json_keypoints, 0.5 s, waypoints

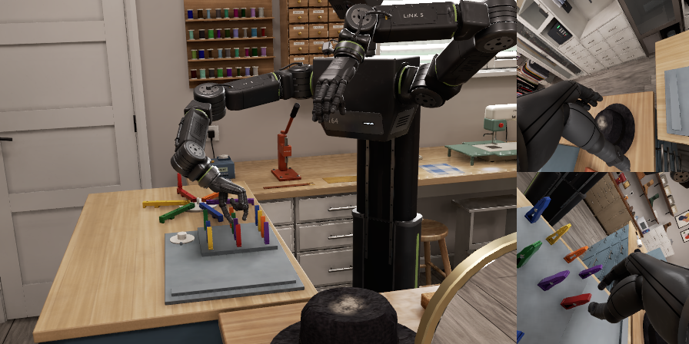R 505 -121 99, 7 25 -96, -74 66 12, 12, tips 13 22 104, 13 57 106, 5 37 62, -8 34 56, -18 33 50. L 538 184 395, 0 0 -100, -100 0 0, 81, tips 13 10 103, 18 -89 104, 3 -90 105, -11 -90 102, -24 -88 86. Base. Camera 1495 783 557, -74 -62 -24, -63 77 -4
{"right": {"points": [496.1, -151.5, 214.8, 516.7, -131.6, 97.2, 492.9, -110.3, 101.0], "thumb": [12.5, 21.9, 104.2], "index": [13.0, 56.7, 105.5], "middle": [5.3, 36.7, 62.1], "ring": [-8.3, 33.6, 55.6], "little": [-18.2, 33.2, 49.6]}, "left": {"points": [538.5, 184.3, 515.0, 488.0, 184.3, 395.1, 588.6, 184.3, 394.9], "thumb": [12.6, 10.4, 103.3], "index": [17.7, -89.0, 104.3], "middle": [3.3, -89.5, 105.2], "ring": [-10.5, -90.1, 102.1], "little": [-23.7, -87.9, 85.7]}, "base": [0.0, 0.0, 0.000]}

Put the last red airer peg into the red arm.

{"right": {"points": [495.4, -151.4, 178.3, 516.0, -131.8, 60.6, 492.2, -110.5, 64.4], "thumb": [11.8, 21.9, 104.2], "index": [13.0, 55.1, 105.5], "middle": [5.1, 36.6, 61.5], "ring": [-8.3, 33.6, 55.1], "little": [-18.0, 33.3, 49.5]}, "left": {"points": [538.2, 184.3, 515.1, 487.6, 184.3, 395.2, 588.2, 184.3, 395.0]}, "base": [0.1, 0.0, 0.000]}
